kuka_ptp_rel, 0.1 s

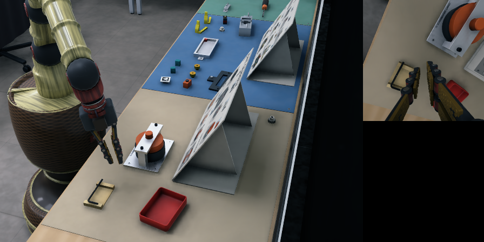R joints 34 23 10 83 10 58 7, 608 -336 99, 16 7 -98, 70 69 16, 15. Torso joints 23. Base. Camera 1272 -1043 933, -42 68 -60, 86 51 -2

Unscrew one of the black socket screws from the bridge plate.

PTP_REL {A1 -0.84, A2 0.02, A3 -0.25, A4 -0.26, A5 -0.77, A6 0.79, A7 12.23}
